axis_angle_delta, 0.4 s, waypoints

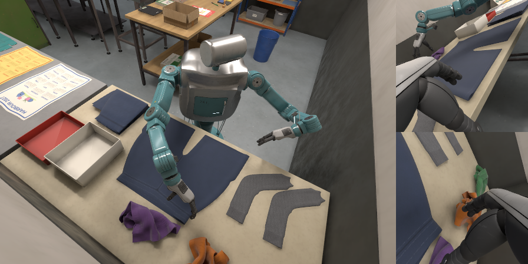R 786 -159 904, 29 -18 -94, 53 85 0, 96, tips 15 -12 123, 21 106 124, 4 106 125. L 443 290 898, -15 -32 -93, -37 90 -25, 96, tips 15 12 123, 21 -106 124, 4 -106 125. Base. Camera 1010 -151 1684, -61 7 -79, 2 100 7

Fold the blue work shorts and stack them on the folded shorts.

right position: 0.0 0.0 0.0; rotation: 0.55 -0.59 0.59 0.1; thumb: 0.0 0.0 0.0; index: 0.0 0.0 0.0; middle: 0.0 0.0 0.0
left position: 2.7 -7.6 -0.2; rotation: 0.06 -0.32 -0.94 25.0
base: 0.0 0.0 0.0
